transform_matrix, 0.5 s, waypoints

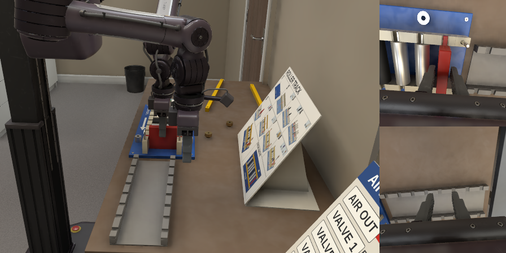R 435 -399 144, 0 0 -100, 0 -100 0, 33. L 355 -106 63, 0 0 -100, 0 -100 0, 28. Base. Camera 438 -1181 573, 0 91 -42, 100 1 3
right matrix: 1.000 0.001 -0.002 0.435 0.001 -1.000 -0.002 -0.399 -0.002 0.002 -1.000 0.144; gripper: 0.033
left matrix: 1.000 -0.004 0.000 0.355 -0.004 -1.000 0.003 -0.106 0.000 -0.003 -1.000 0.063; gripper: 0.028
base: 0.000 0.000 0.000

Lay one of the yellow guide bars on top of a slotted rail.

right matrix: 1.000 0.001 -0.002 0.435 0.001 -1.000 -0.002 -0.400 -0.002 0.002 -1.000 0.144
left matrix: 0.998 0.061 -0.001 0.364 0.061 -0.998 0.003 -0.081 0.000 -0.003 -1.000 0.107; gripper: 0.033
